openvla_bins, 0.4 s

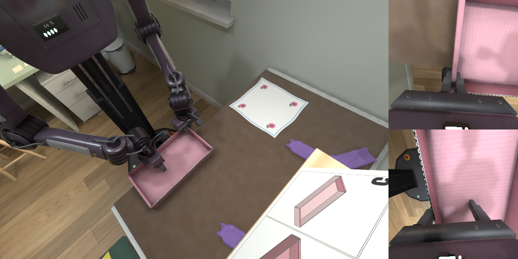R -156 142 781, 14 52 84, 68 57 -46, 77. L -25 4 837, 14 52 84, -72 64 -28, 9. Base. Camera 736, -14 -52 -84

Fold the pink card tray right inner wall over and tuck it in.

128 128 128 128 128 128 176 128 130 132 128 128 128 15 128 128 128
